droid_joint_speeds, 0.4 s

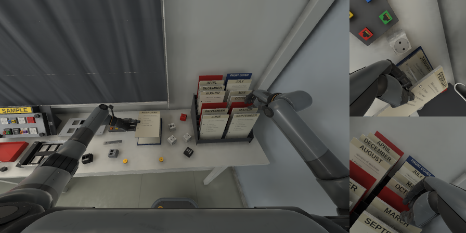R joints -1 56 1 114 42 -52 21, 587 -410 268, 27 2 -96, 96 4 27, 15, tips 17 31 124, 25 63 125, 6 63 124, -14 62 121. L joints 27 37 -17 56 100 -79 82, 593 242 95, 9 -99 4, -5 4 100, 0, tips 17 -38 124, 24 -54 124, 6 -54 123, -13 -53 120. Torso joints 722. Base. Head 0 50. Camera 127 0 722, 64 0 -77, 0 -100 0

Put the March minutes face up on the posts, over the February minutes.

[-0.01, -0.03, -0.02, -0.02, -0.04, 0.05, 0.00, 0.84, 0.000, 0.000, 0.000, 0.000, 0.000, 0.000, 0.000, 0.000, 0.000, 0.000, 0.000, 0.000, 0.01, 0.00, 0.00, -0.02, 0.00, 0.00, -0.01, 1.00, 0.000, 0.000, 0.000, 0.000, 0.000, 0.000, 0.000, 0.000, 0.000, 0.000, 0.000, 0.000, 0.000, 0.000, 0.000, 0.000, 0.00, 0.00]
